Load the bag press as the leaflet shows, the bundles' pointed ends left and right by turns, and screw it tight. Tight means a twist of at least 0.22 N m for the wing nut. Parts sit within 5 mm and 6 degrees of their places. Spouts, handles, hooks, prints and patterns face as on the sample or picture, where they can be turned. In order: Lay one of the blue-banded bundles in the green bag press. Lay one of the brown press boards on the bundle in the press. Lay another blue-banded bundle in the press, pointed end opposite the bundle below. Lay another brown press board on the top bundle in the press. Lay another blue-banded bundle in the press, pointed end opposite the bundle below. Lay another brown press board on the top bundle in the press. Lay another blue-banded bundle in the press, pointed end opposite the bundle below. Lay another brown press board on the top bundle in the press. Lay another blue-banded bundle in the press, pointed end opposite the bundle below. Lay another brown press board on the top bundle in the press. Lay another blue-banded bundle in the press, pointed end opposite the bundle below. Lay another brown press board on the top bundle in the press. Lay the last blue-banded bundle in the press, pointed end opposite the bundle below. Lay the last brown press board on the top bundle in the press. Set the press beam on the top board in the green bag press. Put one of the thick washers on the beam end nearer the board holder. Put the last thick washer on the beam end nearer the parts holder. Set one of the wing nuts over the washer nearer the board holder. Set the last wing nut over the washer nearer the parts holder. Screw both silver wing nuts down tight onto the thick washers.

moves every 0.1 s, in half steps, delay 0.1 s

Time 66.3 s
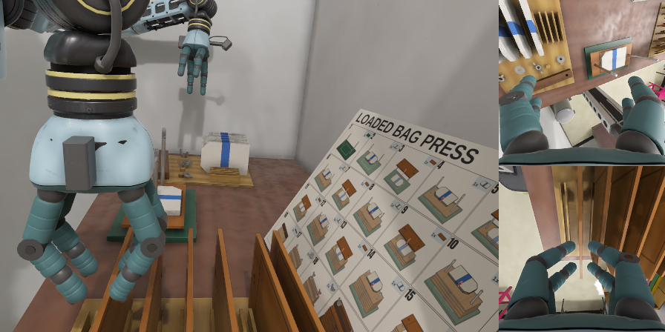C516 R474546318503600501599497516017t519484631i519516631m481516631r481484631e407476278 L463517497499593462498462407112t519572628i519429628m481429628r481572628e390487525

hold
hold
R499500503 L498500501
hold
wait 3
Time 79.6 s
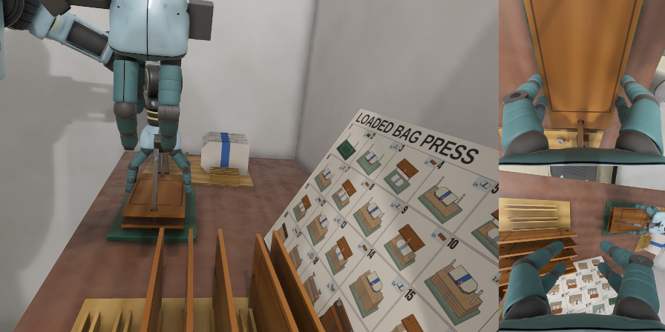C516 R476517346493592537483462591050t519467631i519533631m481533631r481467631e417479283 L457571441500600500401500483107t519561631i519438631m481438631r481560631e416507505

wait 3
L498498501t500493502i500512503m500512503r500489503
L498496501t501500500i500499500m500499500r500499500
Lt500502500i500498500m500498500r500502500
L498496501t500504500i500496500m500496500r500504500
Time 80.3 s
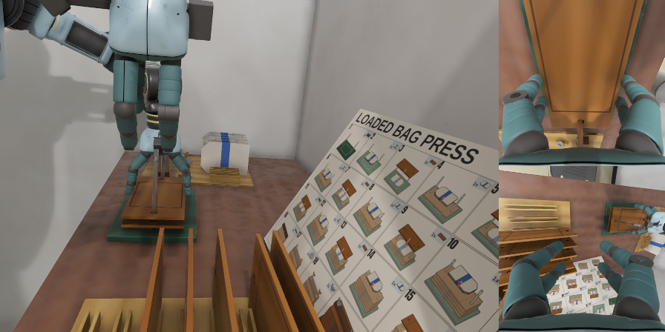C516 R476517346493592537483462591050t519467631i519533631m481533631r481467631e417479283 L457571441500600500401500483109t519562631i519437631m481436631r481562631e416507505

L498490501t499507498i500494498m500494498r500507498
L498482501
L498474501t500504499i500497499m500497499
L499470503
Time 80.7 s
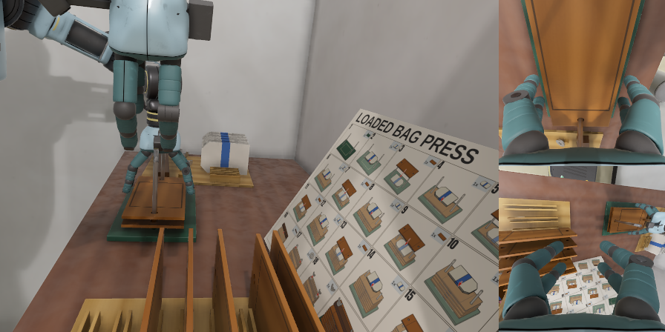C516 R476517346493592537483462591050t519467631i519533631m481533631r481467631e417479283 L457569441501600500401501483112t518568629i519431629m481431629r481567630e416506505

L499476503r500501500
Lm500501500
L498494501
hold
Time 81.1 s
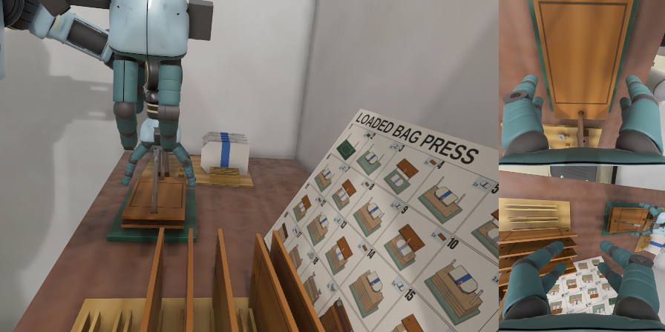C516 R476517346493592537483462591050t519467631i519533631m481533631r481467631e417479283 L457566441500600500401500483112t519569630i519431630m481431629r481569629e416505506

hold
Rt500488500i500512500m500512500r500488500 L498478501t500486502i500513502m500510502r500489502
Rt500476500i500524500m500524500r500476500 L498454501r500488502
Rt500474500i500527500m500527500r500473500 L498416501t500489501i500511501m500512501r500490501
Rt500482500 L498388501t500489499i500511499m500513500r500487500
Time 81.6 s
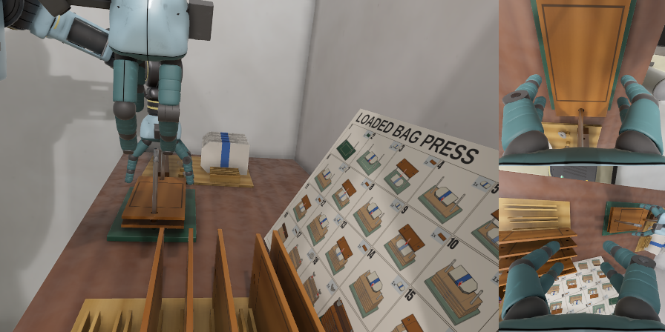C516 R476517346493592537483462591079t519451632i519546632m481546632r481454632e417479283 L457562441500600500401500483101t519557632i519441631m481439631r481560631e417503506

L499370503t500490500i500511500m500512500r500488500
L499366504500496500500t500489500i500511500m500512500r500488500
Rr500498500 L503386516500484500500t500488500i500512500m500513500r500488500
L508412531502470499500t500489500i500512500m500512500r500488500
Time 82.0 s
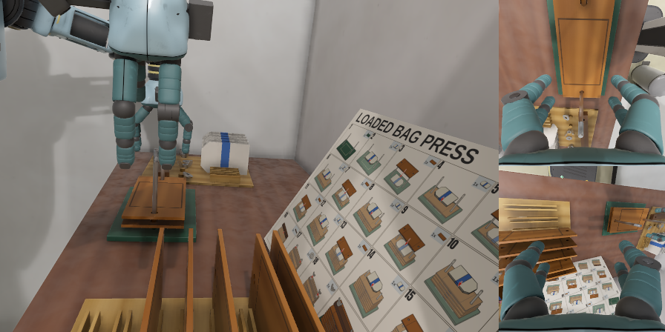C516 R476517346493592537483462591106t519439631i519561631m481561631r481439631e417479283 L457542441501600500402501482078t519546631i519452631m481452631r481548631e418496507

L515448554504460499500t500489500i500511500m500512500r500488500
L520474571504454499500t500488500i500512500m500512500r500488500
L524492585504450499500t500488500i500512500m500512500r500488500
L526498590503450497500t500488500i500512500m500512500r500488500
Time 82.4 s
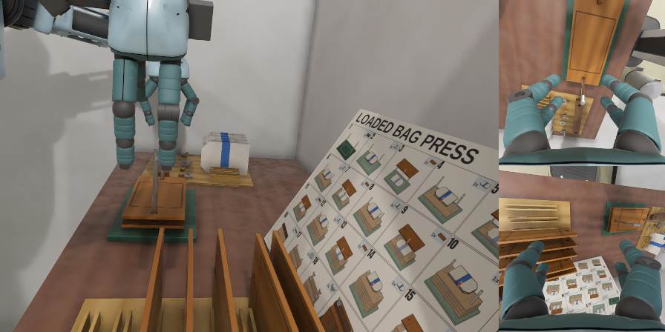C516 R476517346493592538483462591106t519439631i519561631m481561631r481438631e417479283 L460533450501600501408502461051t519532631i519465631m481466631r481534631e415493511

L527498592503450497500t500489500i500512500m500512500r500488500
L527498592503450497500t500494500i500511500m500510500r500489500
L527500592504450499500t500496500i500506500m500505500r500494500
L527500594504450499500t500498499i500502499r500498499
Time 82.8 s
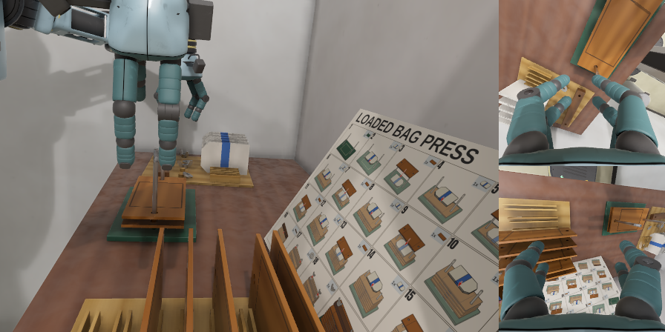C516 R476517346493592537483462591106t519439631i519561631m481561631r481438631e417479283 L464533464502600503422503437026t519520631i519478631m481479631r481521631e409491516

L527500594503450497500t500494498i500506498m500506498r500494498
L527500592505450496500t500499500i500502500m500502500r500498500
L527504592505450496500
L527510592505450496500r500501501
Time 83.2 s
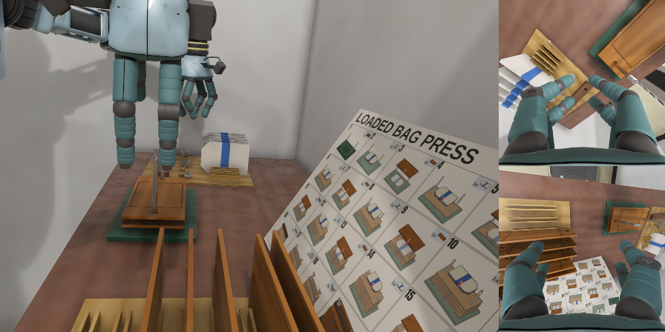C516 R476517346493592537483462591106t519439631i519561631m481561631r481438631e417479283 L469533479502600505443505418019t519517631i519482630m481482630r481518630e405490519

L529522592503450497500
L529530592503450497500
L527538592504450499500
L526542590506450498500
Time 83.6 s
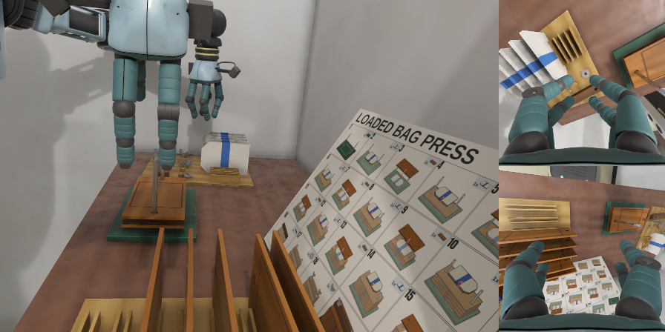C516 R476517346493592537483462591106t519439631i519561631m481561631r481438631e417479283 L474537494501600507468507405021t519518631i519481631m481481631r481518631e403491519

L523542581505450496500
L519542567505450496500
L513542548505454496500
L507540529503460497500
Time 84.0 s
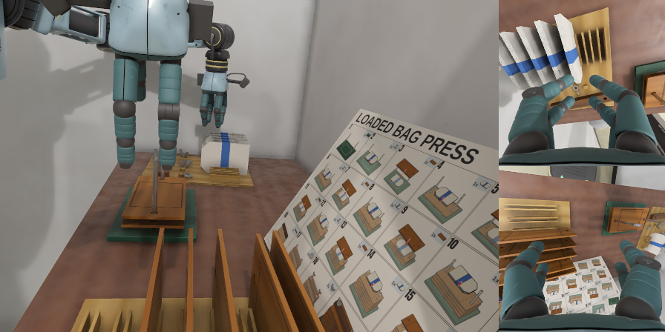C516 R476517346493592537483462591106t519439631i519561631m481561631r481438631e417479283 L478544507499600509496509401021t519518631i519481631m481481631r481518631e404493519

L504534513503472497500
L501524504
L498514501
L497506499500498500500
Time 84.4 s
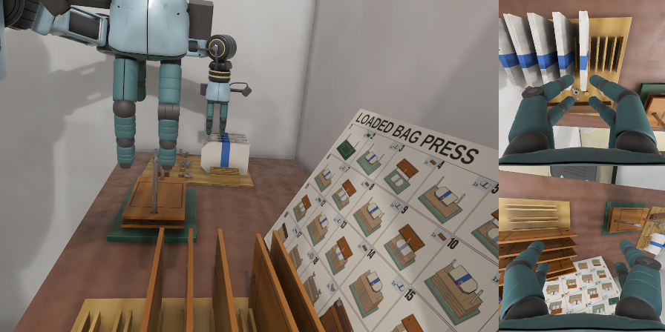C516 R476517346493592537483462591106t519439631i519561631m481561631r481438631e417479283 L479549510499599510511511401021t519518631i519481631m481481631r481518631e404494518

hold
hold
hold
L498508501e504496499
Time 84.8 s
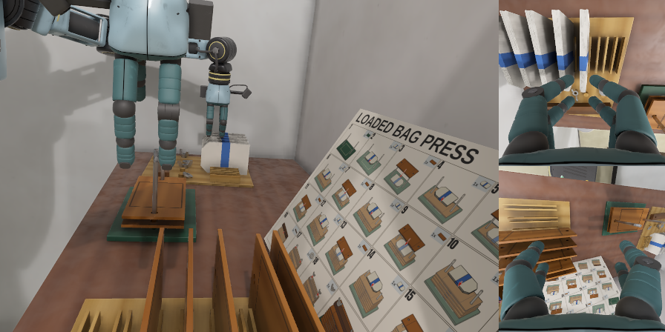C516 R476517346493592537483462591106t519439631i519561631m481561631r481438631e417479283 L479550510499599510512510401021t519518631i519481631m481481631r481518631e404494518

L498520501
L499538503
L498552501497500499500
L500550500
